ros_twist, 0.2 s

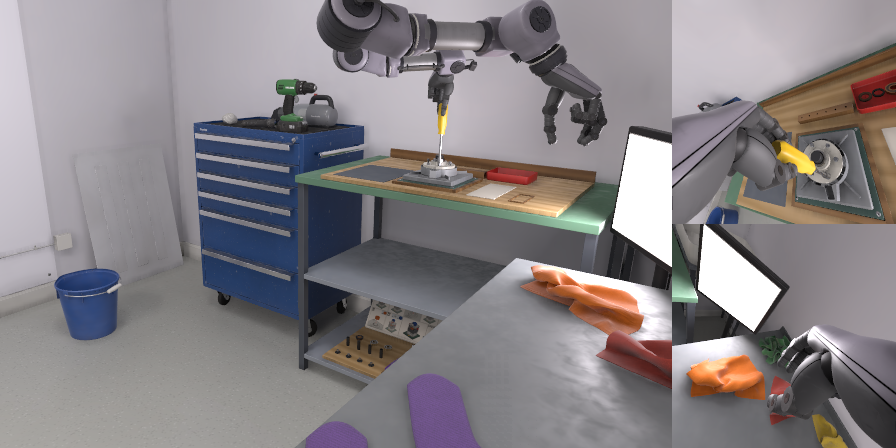R 380 -400 1120, 0 0 -100, 98 -18 0, 41, tips 15 19 124, 23 75 126, 5 75 125, -11 40 66, -27 38 59. L 411 380 1103, -5 1 -100, -26 -97 0, 20, tips 15 -28 124, 22 -64 125, 5 -62 125, -12 -43 56, -28 -40 50. Base. Camera -207 -1330 1243, 15 95 -29, 99 -15 1

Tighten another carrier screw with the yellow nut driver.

right_twist: {linear: {x: 0.000, y: 0.000, z: 0.000}, angular: {x: 0.00, y: 0.00, z: 0.00}}
right_gripper: {position: 0.042}
right_thumb: {thumb_x: 0.000, thumb_y: 0.000, thumb_z: 0.000}
right_index: {index_x: 0.000, index_y: 0.000, index_z: 0.000}
right_middle: {middle_x: 0.000, middle_y: 0.000, middle_z: 0.000}
right_ring: {ring_x: 0.000, ring_y: 0.000, ring_z: 0.000}
right_little: {little_x: 0.000, little_y: 0.000, little_z: 0.000}
left_twist: {linear: {x: -0.002, y: 0.005, z: -0.001}, angular: {x: -0.02, y: 0.01, z: 2.23}}
left_gripper: {position: 0.005}
left_thumb: {thumb_x: 0.000, thumb_y: 0.000, thumb_z: 0.000}
left_index: {index_x: 0.000, index_y: 0.000, index_z: 0.000}
left_middle: {middle_x: 0.000, middle_y: 0.000, middle_z: 0.000}
left_ring: {ring_x: 0.000, ring_y: 0.000, ring_z: 0.000}
left_little: {little_x: 0.000, little_y: 0.000, little_z: 0.000}
cmd_vel: {linear: {x: 0.000, y: 0.000}, angular: {z: 0.00}}
